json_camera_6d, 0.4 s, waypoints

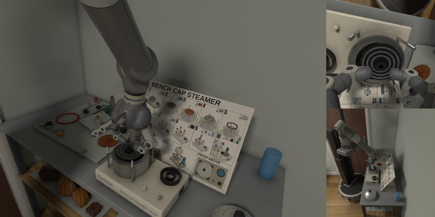R -108 121 647, -16 83 53, -89 -36 29, 29, tips 0 -27 158, 30 122 160, 0 25 160, -30 121 160. Base. Camera 1342, 7 -89 -45
{"arm": {"position": [-0.108, 0.121, 0.647], "rotation": [-0.436, 0.425, -0.793, -0.886, -0.359, 0.294], "gripper": 0.029, "thumb": [0.000, -0.027, 0.158], "index": [0.030, 0.122, 0.160], "middle": [0.000, 0.025, 0.160], "ring": [-0.030, 0.121, 0.160]}, "base": [0.000, 0.000, 0.000]}

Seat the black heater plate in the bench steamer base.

{"arm": {"position": [-0.112, 0.118, 0.646], "rotation": [-0.425, 0.390, -0.817, -0.902, -0.253, 0.349], "gripper": 0.030, "thumb": [0.000, -0.028, 0.158], "index": [0.030, 0.124, 0.157], "middle": [0.000, 0.026, 0.160], "ring": [-0.030, 0.126, 0.157]}, "base": [0.000, 0.000, -0.001]}
